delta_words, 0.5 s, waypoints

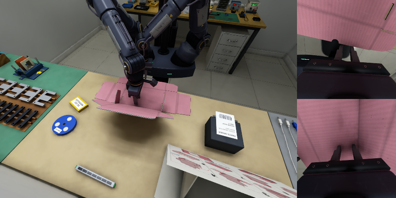R -50 540 451, 0 100 0, -21 0 -98, 35. L -24 543 641, 0 100 0, -100 0 6, 22. Base. Camera 554, 2 76 64, 100 -2 0

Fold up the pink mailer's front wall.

R left 1 down 15 away 1 tipaway 0 L right 1 up 2 near 6 tipleft 7 B500500500
